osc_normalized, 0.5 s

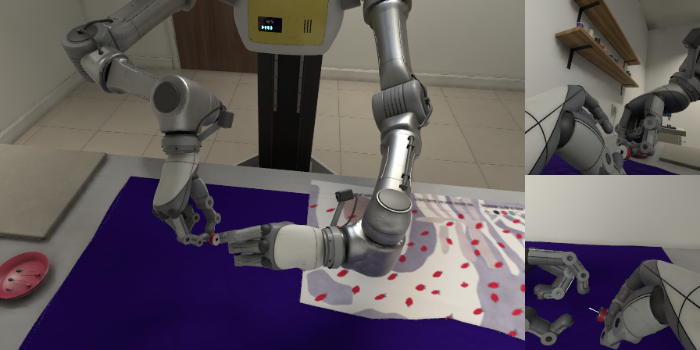R 765 -70 95, 12 43 -89, 93 -37 -5, 0, tips 19 45 123, 19 58 124, 7 48 69, -11 46 62. L 776 -25 113, -20 -90 -39, -62 42 -66, 17, tips 16 -27 122, 18 -74 123, 7 -47 80, -11 -44 71. Camera 1119 78 569, -74 -11 -67, -14 99 0

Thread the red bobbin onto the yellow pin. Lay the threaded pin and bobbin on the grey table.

[0.010, 0.049, -0.318, -0.335, 0.094, -0.022, 1.00, 0.000, 0.000, 0.000, 0.000, 0.000, 0.000, 0.000, 0.000, 0.000, 0.000, 0.000, 0.000, -0.100, 0.480, 0.117, 0.000, 0.000, 0.000, 0.67, 0.000, 0.000, 0.000, 0.000, 0.000, 0.000, 0.000, 0.000, 0.000, 0.000, 0.000, 0.000]
